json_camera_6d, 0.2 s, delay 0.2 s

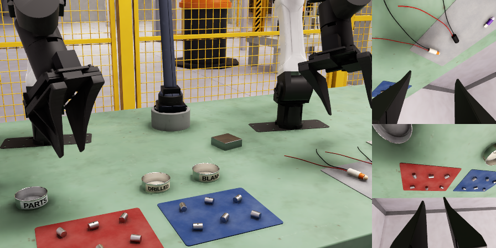R -175 34 633, 41 90 -15, 70 -20 68, 32. L 314 -35 808, 1 98 -22, 81 -14 -57, 75. Camera 337, 0 -95 -31
{"right": {"position": [-0.175, 0.034, 0.633], "rotation": [-0.584, 0.383, 0.716, 0.702, -0.204, 0.682], "gripper": 0.032}, "left": {"position": [0.314, -0.035, 0.808], "rotation": [0.584, 0.171, 0.793, 0.811, -0.141, -0.567], "gripper": 0.075}}

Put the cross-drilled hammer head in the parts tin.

{"right": {"position": [-0.147, 0.071, 0.600], "rotation": [-0.623, 0.423, 0.658, 0.628, -0.230, 0.743], "gripper": 0.032}, "left": {"position": [0.314, -0.035, 0.808], "rotation": [0.584, 0.171, 0.793, 0.812, -0.141, -0.567], "gripper": 0.075}}
